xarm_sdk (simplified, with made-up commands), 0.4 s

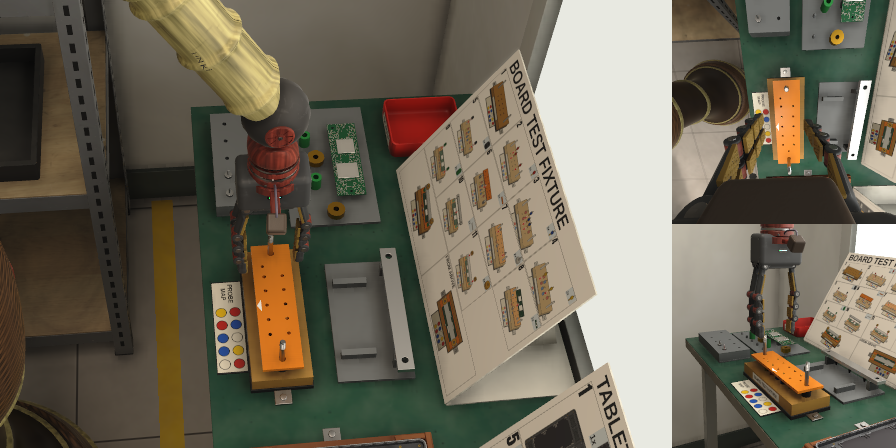R 485 -248 138, 0 0 -100, 86 -51 0, 64. Camera -51 -949 1386, 41 44 -80, 79 -61 7
arm.set_servo_cartesian([485.2, -247.8, 137.7, -179.9, 0.2, 59.4])
arm.set_gripper_position(411)

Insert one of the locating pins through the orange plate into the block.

arm.set_servo_cartesian([516.0, -156.6, 130.0, -179.5, -0.2, 59.4])
arm.set_gripper_position(123)
